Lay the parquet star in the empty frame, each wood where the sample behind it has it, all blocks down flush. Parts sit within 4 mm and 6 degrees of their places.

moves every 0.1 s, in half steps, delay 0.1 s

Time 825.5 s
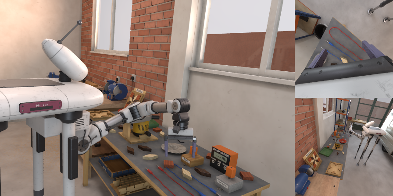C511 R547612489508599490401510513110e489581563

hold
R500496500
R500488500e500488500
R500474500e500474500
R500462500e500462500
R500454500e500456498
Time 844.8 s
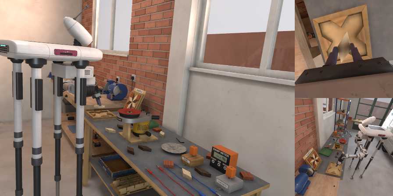C511 R389637793528595517553500415039e326578706

R476542507
R492520502
R498506500
hold
hold
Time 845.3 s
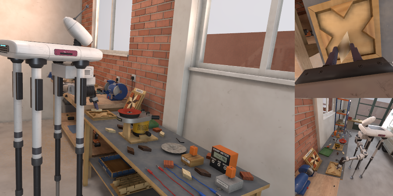C511 R384645794527595517554500416039e325583704

hold
R496506500
R490512500
R490518500500500498500
R494522500
R498526500
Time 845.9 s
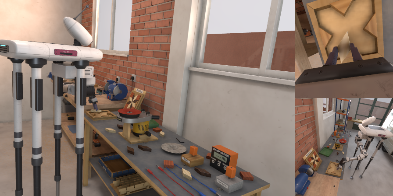C511 R383648793527595517554500416039e324584703

R500526500
R500526500
R500524500
R500518500
R500510500500500500510
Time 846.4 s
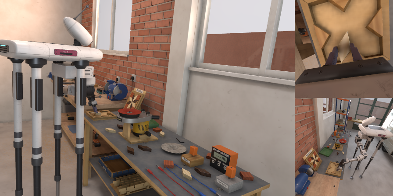C511 R383654793527595517553499415039e325587703

hold
hold
hold
hold
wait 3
R500478500
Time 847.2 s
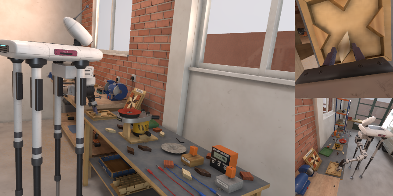C511 R383655793527595517553500415049e325588703

R506454496500502500515
R535440480500506500500
R570442459500512500500
R595456446500518500500
R607468439500522500500e513492517
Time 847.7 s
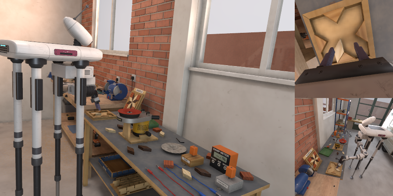C511 R392643788528595516548500412064e324582704

R611476435500526500500
R611478435500528500500
R609482435498530500500
R611484435498532500500
R611484435500534498500
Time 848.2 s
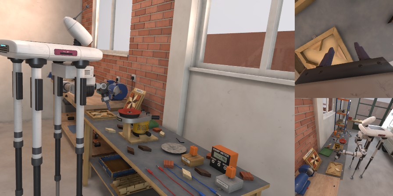C511 R422637771531595508525500403064e330579710

R611486435500534498500
R609490435500536498500
R611492435500538500500
R611494435498538500500
R611494433498540498500
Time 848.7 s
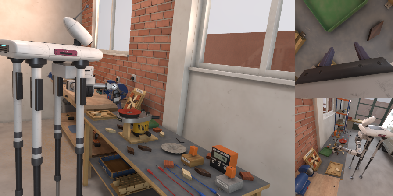C511 R451634754532595498493500400064e345578722

R609496435500540498500
R609500435500540498500
R609502435500538498500e603514533
R609504435500538498500e609514527
R609506435500538498500
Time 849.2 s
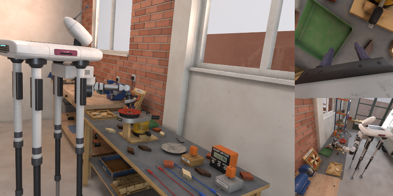C511 R481634736530594486458500409064e370579733

R609508435500536498500
R609510437500534500500
R609512437500534500500
R609514437498534498500
R609516437498530498500
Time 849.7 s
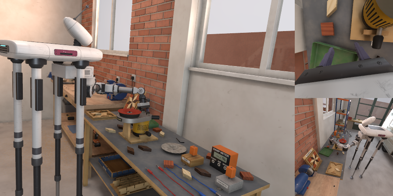C511 R510636719523594476430499428064e402580736

R609518437500528498500
R609520437500526498500
R607522437500524498500
R601524439500520498500
R567528443500512498500
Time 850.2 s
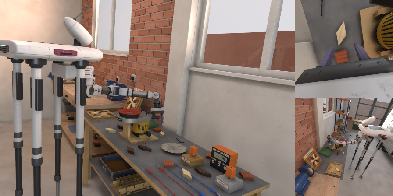C511 R538642702517594470415499448064e434583726

R528528453500506498500
R503520474
R498508490
R498502500
hold
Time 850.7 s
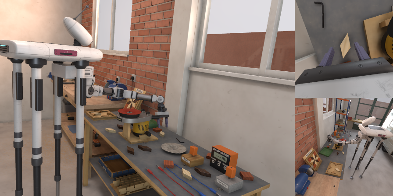C511 R544647693516594470412500452064e444586720

hold
R498512500
R498526500
R498536500
R498538500502500500500
R498534500
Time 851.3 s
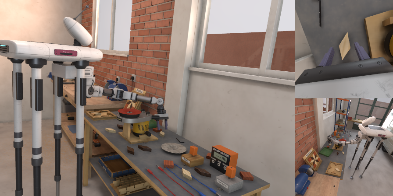C511 R544652693516594470413500451064e444588720

R500528500
R500520502
R500512502
hold
hold
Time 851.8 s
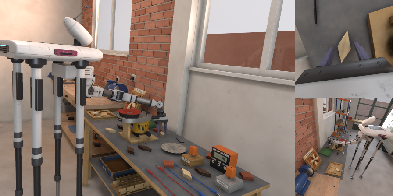C511 R543658694516594470413500452064e444591719

R500500500500500500464
hold
hold
hold
hold
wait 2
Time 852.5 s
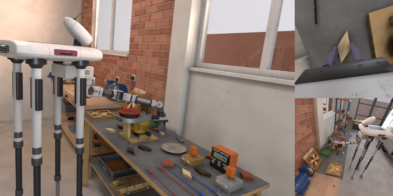C511 R543658694516594471413500452039e444591719

hold
R504478508
R503456522500498500500
R480440543500492500500
R447440562500486500500
R418448572498482500500
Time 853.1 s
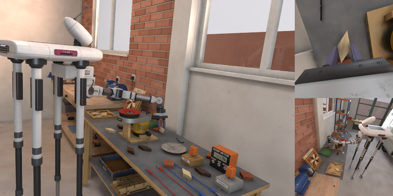C511 R541649700518594471415500448039e442587721

R402462573498476500500
R396472575500470500500
R396476575500468502500e382494534
R396478575500466502500
R396480575500462502500
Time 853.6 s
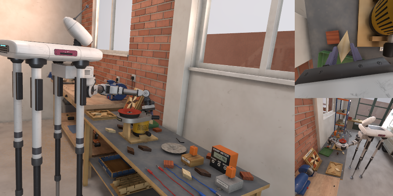C511 R515639720525594476430501428039e413583734

R394484575500460502500
R394486575500460502500
R396490575498458502500
R396492575498456500500
R394494577500456500500
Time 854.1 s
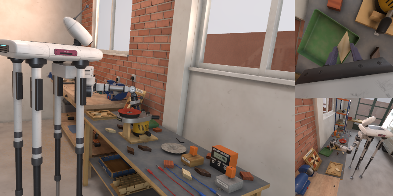C511 R487635740531594486462500408039e382580736

R394496577500456502500
R394500577500456502500
R394502577500456500500
R394506577500456500500e424508464
R394508579500458502500
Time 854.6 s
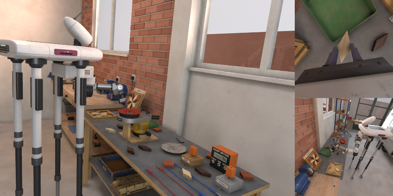C511 R459635761534594500501500400039e356578728

R394512579500460502500
R392512577500462500500
R392516575500464500500
R394518575502466500500
R394522575502470502500
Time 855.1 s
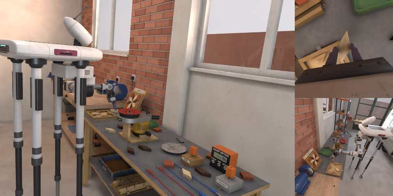C511 R430639781532594511536499407039e341580719

R398524573500474502500
R415532560500480500500
R438536545500486500500
R467528524
R490514508
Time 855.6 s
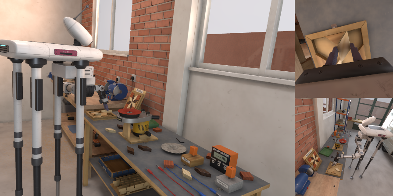C511 R408646797529594517553499415039e336583715

hold
R502502498
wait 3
R500500500
hold
R502502502502500500500
R506504504
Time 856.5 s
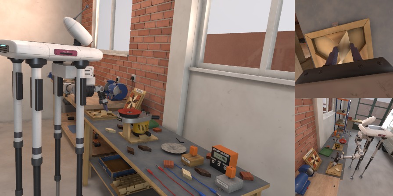C511 R408648797529594517553500415039e336584715

R506506502
R502508502
R500512502
R500518502
R500522500
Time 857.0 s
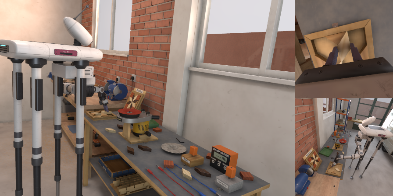C511 R409650797529594518553500415039e337585715

R500524500
R500518500
R500510500500500500510
R500504500
hold
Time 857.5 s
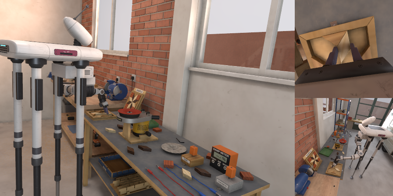C511 R409655798529594518553500415039e337587715

hold
hold
hold
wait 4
R500478500
R502456494500498500515
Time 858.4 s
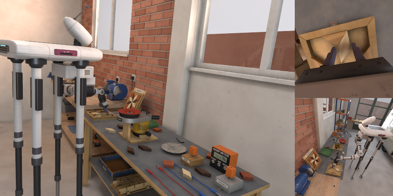C511 R409655798528594518553500415049e337587715

R516438469500490500500
R535434440498480502500e479466487
R550444414498468504500
R555462403496458504500
R557476397494448504500
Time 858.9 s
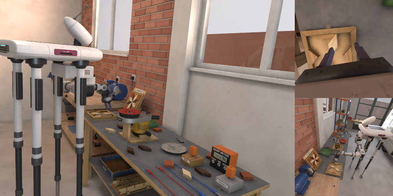C511 R417639784524595522567501426064e333579713

R557482395494442504500
R557488395494438504500
R557492395494436504500e542490534
R557500395492436504500e558506543
R559506395492436502500
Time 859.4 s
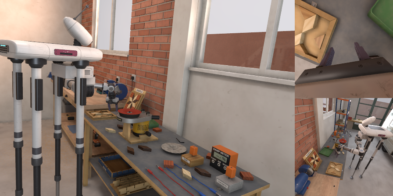C511 R432635756508596527596500471064e338572718

R559512395494438502500
R557518395494442502500
R559524395494448500500
R557530399494454498500
R546534420496466500500
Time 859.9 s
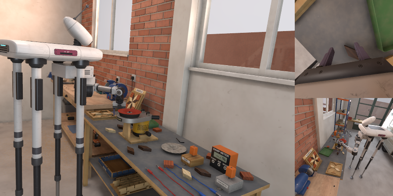C511 R448640728495597522598500522064e359577730

R531536445498480500500
R517526473
R504514490
hold
hold
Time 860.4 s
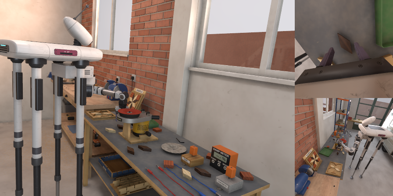C511 R454647718493598520594500534064e371584733

hold
R504512500
R506526500
R504536498
R502540498
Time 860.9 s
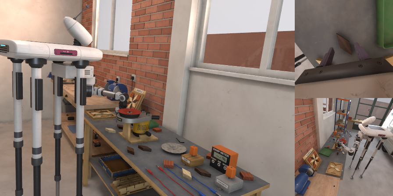C511 R455650718493598520594500534064e372585733

R502536500
R502530500
R500520500
R500510500
R500504500
